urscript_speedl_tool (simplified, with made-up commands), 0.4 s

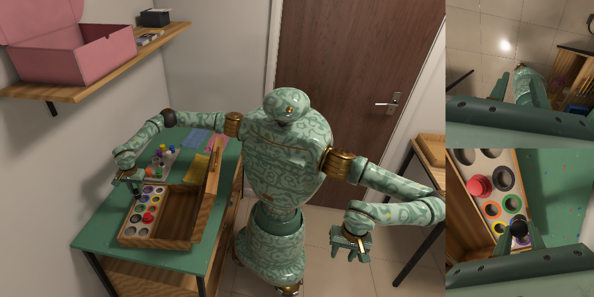R -407 839 811, 1 100 2, -99 1 13, 31. L 375 803 468, 0 100 0, -96 0 28, 41. Base. Camera 1750, -1 60 80, 100 2 0

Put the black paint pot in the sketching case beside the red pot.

right: speedl(in_tool([0.166, -0.027, 0.008, -0.01, 0.00, 0.00]), a=5)
right: rq_move(255)
left: speedl(in_tool([0.000, 0.000, 0.000, 0.00, 0.00, 0.00]), a=5)
left: rq_move(159)
set_base([0.000, 0.000, 0.000])
